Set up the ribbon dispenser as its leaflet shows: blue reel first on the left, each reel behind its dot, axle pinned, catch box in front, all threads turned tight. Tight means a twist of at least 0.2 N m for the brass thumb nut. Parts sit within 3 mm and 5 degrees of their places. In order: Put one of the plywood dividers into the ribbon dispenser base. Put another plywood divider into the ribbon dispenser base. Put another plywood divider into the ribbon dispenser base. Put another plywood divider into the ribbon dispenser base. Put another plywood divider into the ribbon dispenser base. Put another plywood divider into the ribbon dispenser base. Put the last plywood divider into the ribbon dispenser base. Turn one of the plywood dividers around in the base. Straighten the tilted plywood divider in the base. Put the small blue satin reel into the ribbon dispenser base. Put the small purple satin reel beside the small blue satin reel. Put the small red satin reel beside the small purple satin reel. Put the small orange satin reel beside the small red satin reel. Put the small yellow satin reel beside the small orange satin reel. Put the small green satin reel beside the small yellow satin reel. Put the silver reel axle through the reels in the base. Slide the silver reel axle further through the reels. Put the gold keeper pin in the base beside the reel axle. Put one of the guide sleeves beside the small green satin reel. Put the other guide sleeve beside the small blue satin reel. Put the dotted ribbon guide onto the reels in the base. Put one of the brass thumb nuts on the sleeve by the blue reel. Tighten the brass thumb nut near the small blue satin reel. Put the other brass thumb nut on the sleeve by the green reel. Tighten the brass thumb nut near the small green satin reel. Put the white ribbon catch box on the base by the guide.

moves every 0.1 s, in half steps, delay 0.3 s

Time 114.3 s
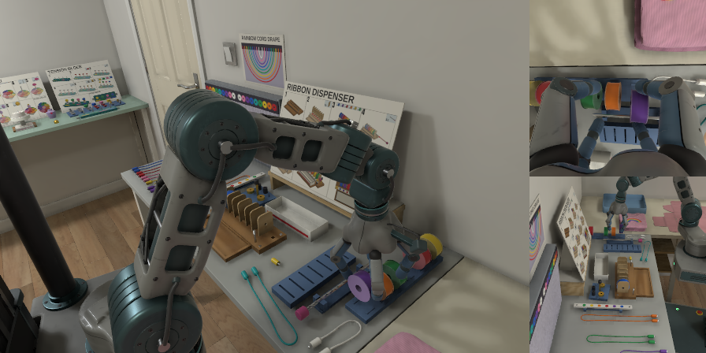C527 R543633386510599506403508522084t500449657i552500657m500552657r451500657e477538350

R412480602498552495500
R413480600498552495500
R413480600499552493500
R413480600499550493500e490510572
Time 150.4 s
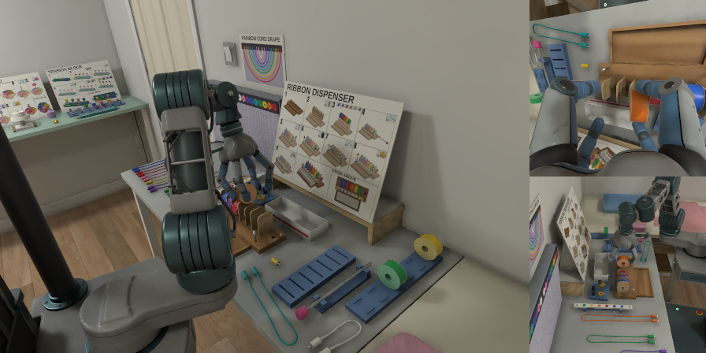C527 R479622458519594473517524596083t500450657i551500657m500552657r452500657e458543411

R507524488515500511500
R506530492518500514500
R503542493520500515500
R503552493518500514500
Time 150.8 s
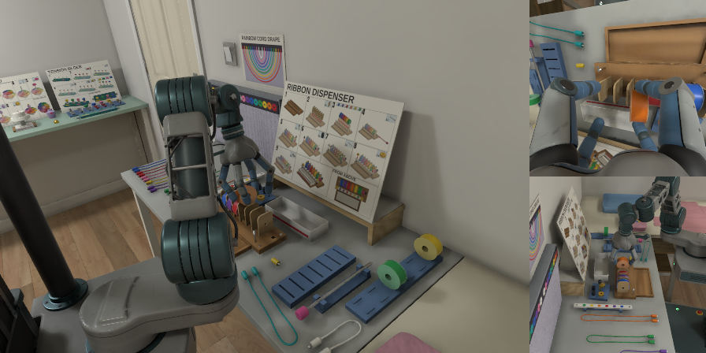C527 R480626457516596479516519597083t500450657i551500657m500552657r452500657e461546405

R500554494511500511500e512528466
R499550497506500507500
R500530500
R502512501
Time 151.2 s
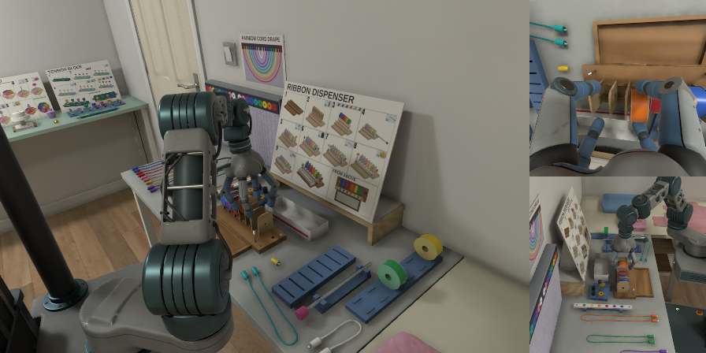C527 R480636456508599488515510598083t500450657i551500657m500552657r452500657e464552395

hold
hold
hold
hold
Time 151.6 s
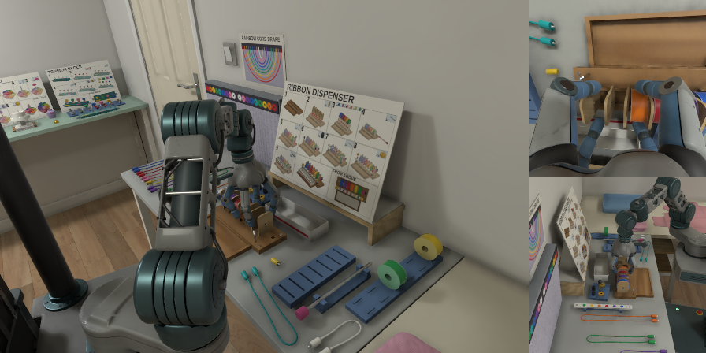C527 R480640456507599490515509598083t500450657i551500657m500552657r452500657e465553395

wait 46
Rt500499500i499500500m500499500r498500500
Rt500496500i503500500m500502500r494500500
Rt500493500i506500500m500506500r491500500
Rt500493500i506500500m500506500r491500500
Rt500495500i505500500m500505500r494500500
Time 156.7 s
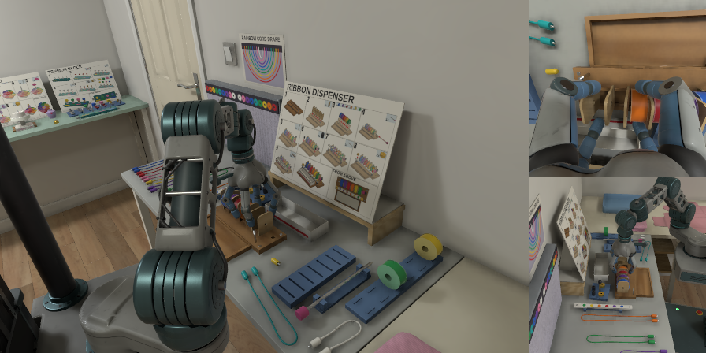C527 R480640456507599490515509598084t500449657i552500657m500552657r450500657e465553395

hold
hold
hold
R500482500
R500460500
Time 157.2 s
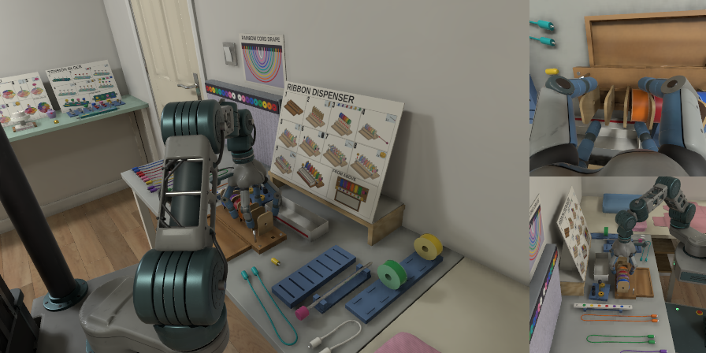C527 R480640456507599490515509598097t500442657i558500657m500558657r442500657e465553395

R502438494500502500500
R508426486500504500500
R530444454500518500500
R555476415500536500500
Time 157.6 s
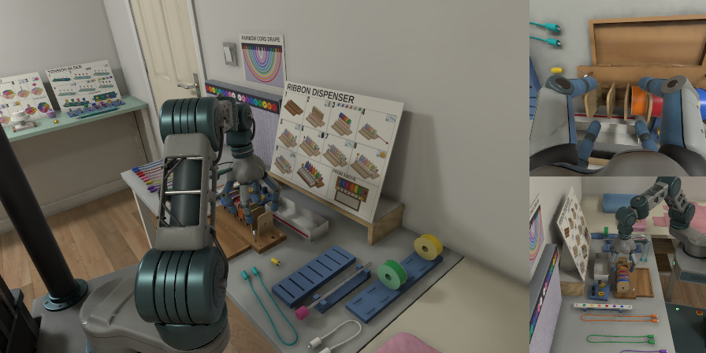C527 R480633456507599490516509598097t500442657i558500657m500558657r442500657e465551393

R573498387500548500500
R576504380500550500500e509490417
R579506383500552500500
R584506386500554500500
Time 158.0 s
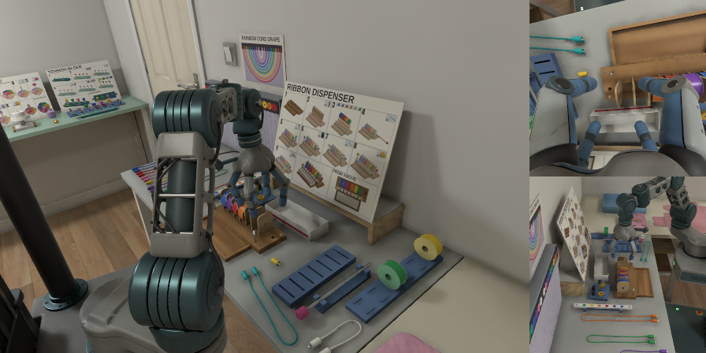C527 R490626440505599489537508593097t500442657i558500657m500558657r442500657e467545380

R597506397500556500500
R608504411500556500500
R622504429500558500500
R633506447500558500500e570538503
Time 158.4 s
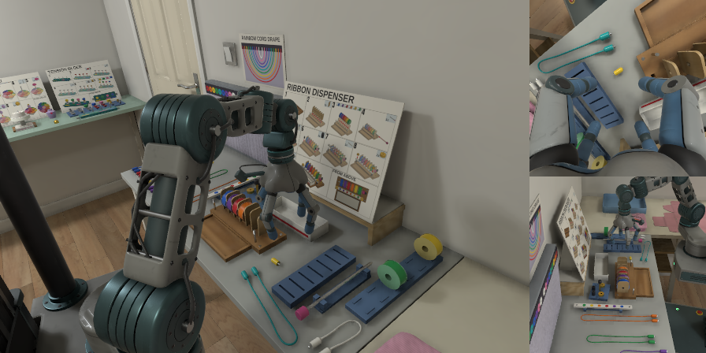C527 R508627417501599489569508572097t500442657i558500657m500558657r442500657e470544366

R639508469500556500500
R641506485501554498500
R643506501501552498500
R644506508499550497500
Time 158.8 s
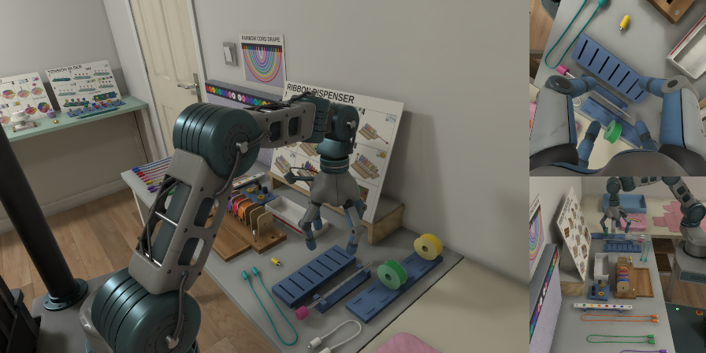C527 R535628405495599490593508537097t500442657i558500657m500558657r442500657e484551365

R619506510499542497500
R585506514499530497500
R563502509500522496500
R557504509500520496500
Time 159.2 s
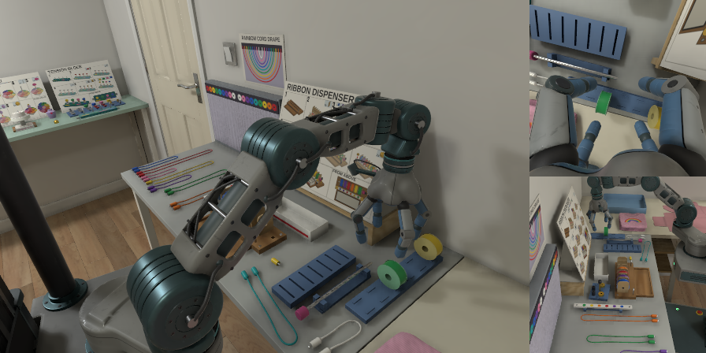C527 R564629405491599492600509502097t500442657i558500657m500558657r442500657e506561376

R544516508499516497500
R529522508499510497500
R514516504
R506504502
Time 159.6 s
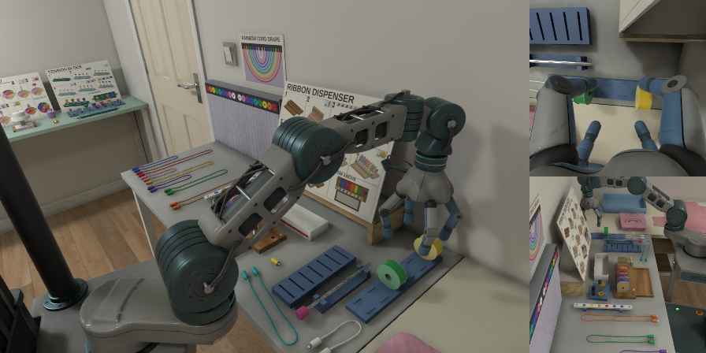C527 R576630406491599494599508487097t500442657i558500657m500558657r442500657e515565386

R501500503500500500500
hold
hold
hold
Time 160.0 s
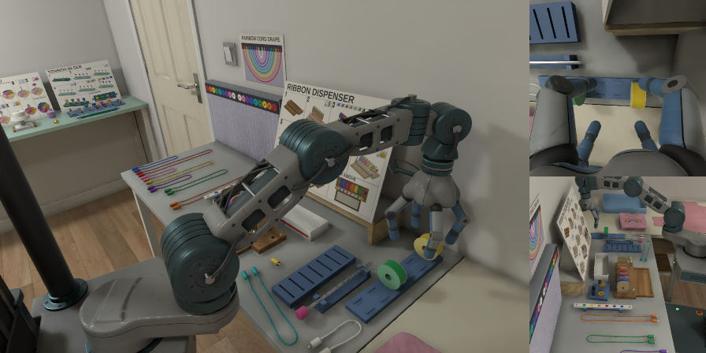C527 R577632407491599494598508484097t500442657i558500657m500558657r442500657e516566388

hold
hold
R500518500
R501538503
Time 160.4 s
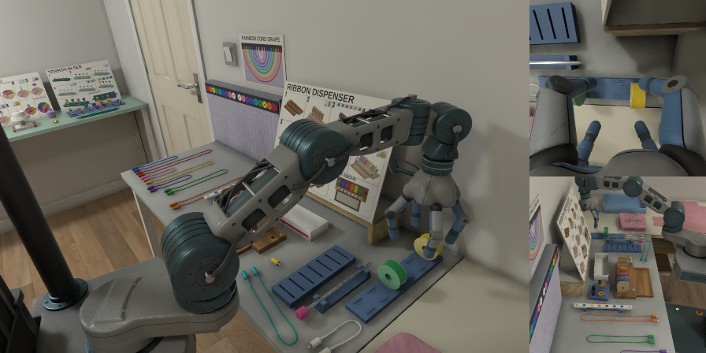C527 R578632407491599494598508484097t500442657i558500657m500558657r442500657e516566388

R502544501
R501538503
R500522500
R501508498
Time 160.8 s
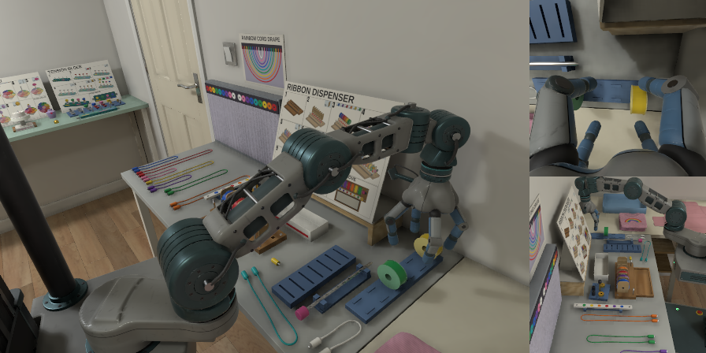C527 R578639407491599494598508484097t500442657i558500657m500558657r442500657e517572386

hold
Rt500506500i494500500m500494500r506500500
Rt500512500i488500500m500488500r512500500
Rt500512500i488500500m500488500r512500500
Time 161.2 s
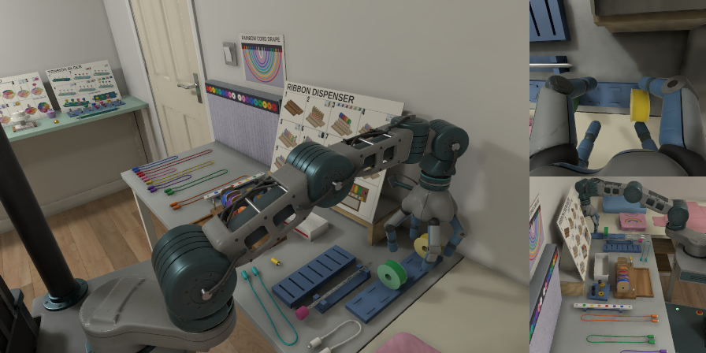C527 R578641407491599494598508484097t500442657i558500657m500558657r442500657e517576384

Rt500502500i496500500m500496500r504500500
Rt500499500i498500500m500498500r501500500
Ri498500499
Rm500497499
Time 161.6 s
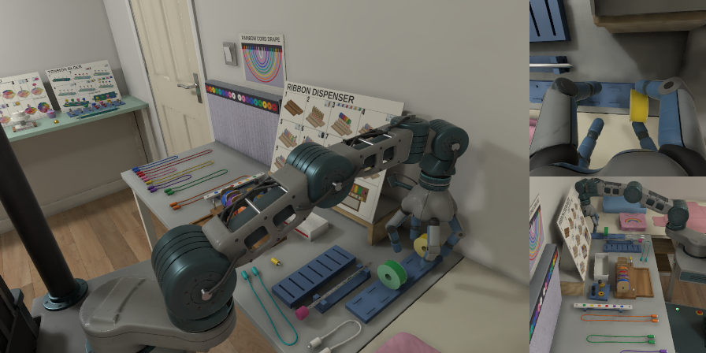C527 R578641407491599494598508484081t500452657i552500658m500551658r452500657e517576384

hold
hold
Ri497500500
hold
hold
